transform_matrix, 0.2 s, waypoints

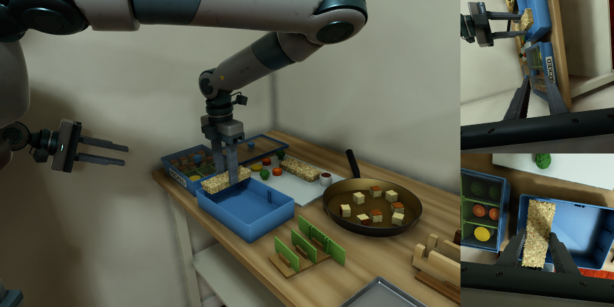R 360 -430 85, 0 0 -100, -75 -66 -1, 50. L 375 -139 157, 42 -79 -44, -25 37 -89, 30. Base. Camera -441 -532 512, 91 10 -41, 7 -99 -9
right matrix: 0.661 -0.750 0.004 0.360 -0.750 -0.661 0.003 -0.430 0.001 -0.005 -1.000 0.085; gripper: 0.050
left matrix: -0.873 -0.249 0.420 0.375 -0.487 0.371 -0.791 -0.139 0.041 -0.895 -0.445 0.157; gripper: 0.030
base: 0.000 0.000 0.000

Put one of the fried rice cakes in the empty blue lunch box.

right matrix: 0.662 -0.750 0.005 0.359 -0.750 -0.662 0.003 -0.428 0.001 -0.005 -1.000 0.060; gripper: 0.048
left matrix: -0.873 -0.248 0.420 0.375 -0.487 0.371 -0.791 -0.139 0.040 -0.895 -0.445 0.157
